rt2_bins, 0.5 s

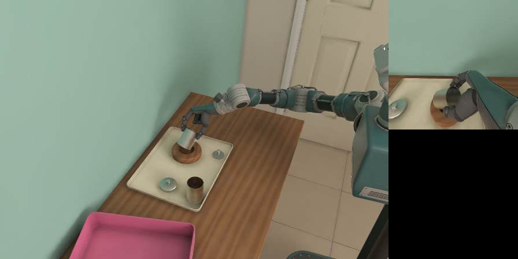R 652 -96 105, 26 52 -82, 92 -39 4, 50, tips 15 13 124, 24 77 126, 6 79 125, -10 41 57, -21 41 52. Base. Camera 325 916 1002, 23 -73 -64, -95 -31 1

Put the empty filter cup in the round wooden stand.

0 134 137 130 63 155 148 163 128 128 128 129 129 128 128 128 128 128 128 128 128 128 128 128 128 128
